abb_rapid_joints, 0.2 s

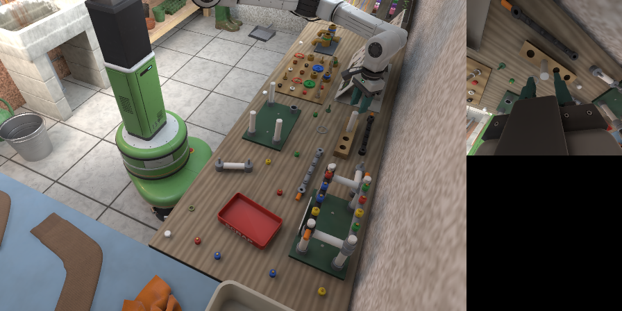R joints -37 80 88 64 -81 -88 -72, 922 19 147, -1 0 -100, 70 -71 0, 39. Torso joints 505. Base. Camera 895 -963 837, -29 61 -74, 90 43 1
MoveAbsJ [-37.5,80.1,88.3,64.3,-80.6,-87.6,-71.7], vmax, fine, tool0;
g_MoveTo 38.8;
Set_torso [505.0];
Set_base [0.0,0.0,0.0];

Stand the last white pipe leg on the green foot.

MoveAbsJ [-37.4,79.2,88.5,64.1,-79.9,-86.9,-71.6], vmax, fine, tool0;
Set_base [0.1,0.0,0.0];
